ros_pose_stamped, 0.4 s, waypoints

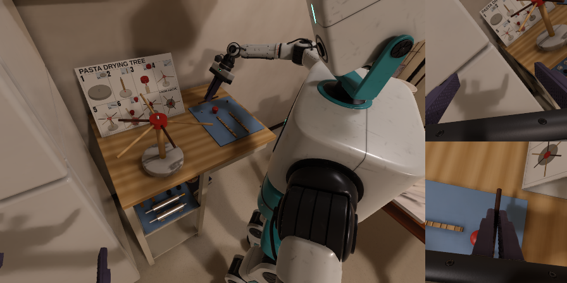R 550 -370 98, 23 46 -86, 90 -43 1, 8. L 382 460 317, 74 -58 -33, -67 -61 -43, 128. Base. Camera 143 439 716, 28 -64 -72, -88 -48 9
right_pose: {position: {x: 0.5496, y: -0.3696, z: 0.0977}, orientation: {x: -0.815, y: -0.515, z: -0.227, w: 0.140}}
right_gripper: {position: 0.0077}
left_pose: {position: {x: 0.3825, y: 0.4602, z: 0.3174}, orientation: {x: 0.687, y: -0.440, z: 0.576, w: 0.054}}
left_gripper: {position: 0.1280}
base: {forward: 0.0000, left: 0.0000, turn_left: 0.000}

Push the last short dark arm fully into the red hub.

right_pose: {position: {x: 0.5461, y: -0.2425, z: 0.1738}, orientation: {x: -0.750, y: -0.605, z: -0.208, w: 0.168}}
right_gripper: {position: 0.0000}
left_pose: {position: {x: 0.3826, y: 0.4603, z: 0.3173}, orientation: {x: 0.687, y: -0.440, z: 0.575, w: 0.054}}
